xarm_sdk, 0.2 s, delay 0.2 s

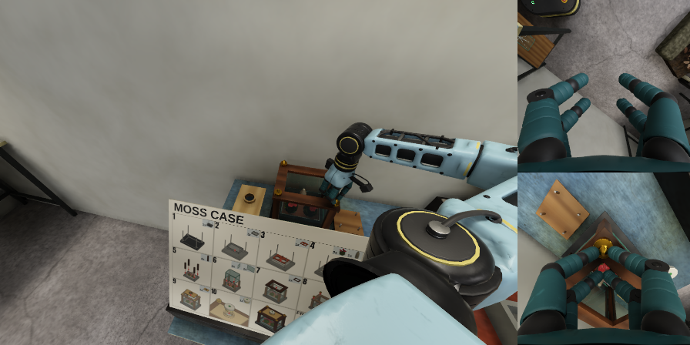R 275 -485 210, 0 -2 -100, 7 100 -2, 9, tips 18 -13 130, 19 13 129, -19 6 131, -19 -8 131. L 443 395 296, 1 0 -100, 10 100 0, 36, tips 19 26 131, 19 -26 131, -19 -26 131, -19 26 131. Base. Head -39 44. Camera 114 -48 699, 56 -45 -69, -62 -78 0
right.set_servo_cartesian([275.0, -484.8, 209.6, -179.1, -0.1, 175.8])
right.set_gripper_position(69)
right.move_thumb(18.0, -12.7, 129.8)
right.move_index(18.6, 12.6, 129.3)
right.move_middle(-18.6, 5.9, 131.4)
right.move_ring(-18.6, -8.3, 131.1)
left.set_servo_cartesian([442.9, 395.4, 296.1, -179.8, 0.4, 174.4])
left.set_gripper_position(271)
left.move_thumb(18.8, 25.6, 131.2)
left.move_index(18.6, -26.2, 131.0)
left.move_middle(-18.6, -26.1, 131.3)
left.move_ring(-18.6, 25.7, 131.0)
base.move(0.0, 0.0, 0.0)
head.move(-38.7, 44.1)

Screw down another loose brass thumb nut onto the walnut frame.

right.set_servo_cartesian([262.4, -501.4, 199.5, -180.0, 0.5, 110.5])
right.set_gripper_position(0)
right.move_thumb(18.3, 8.2, 118.5)
right.move_index(18.6, -17.5, 111.1)
right.move_middle(-18.6, -28.2, 106.5)
right.move_ring(-18.6, 24.9, 107.4)
left.set_servo_cartesian([443.4, 393.6, 297.0, -180.0, 0.3, 174.4])
left.move_thumb(18.8, 25.6, 131.1)
left.move_index(18.6, -25.8, 130.9)
left.move_middle(-18.6, -25.9, 131.2)
left.move_ring(-18.6, 25.3, 130.9)
base.move(-0.1, 0.0, 0.0)
